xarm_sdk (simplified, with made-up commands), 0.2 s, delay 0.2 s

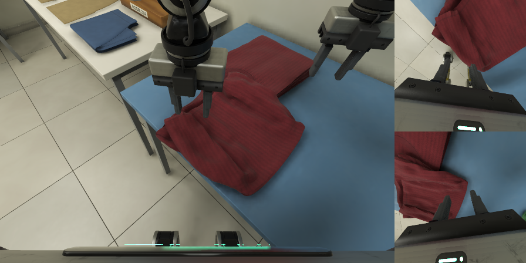R 455 -298 999, -1 -1 -100, -24 -97 1, 46. L 349 11 991, -1 -2 -100, -17 -98 2, 46. Base. Head 0 56. Camera 111 0 1263, 56 0 -83, 0 -100 0
right.set_servo_cartesian([455.2, -298.3, 998.9, 179.2, 0.4, -13.8])
right.set_gripper_position(357)
left.set_servo_cartesian([349.0, 10.7, 990.8, 178.8, 0.1, -9.9])
left.set_gripper_position(357)
base.move(0.0, 0.0, 0.0)
head.move(0.1, 56.1)

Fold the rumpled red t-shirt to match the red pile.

right.set_servo_cartesian([463.5, -297.9, 1022.0, 180.1, 0.2, -6.3])
left.set_servo_cartesian([372.4, 42.7, 1012.5, 180.1, 0.2, -1.8])
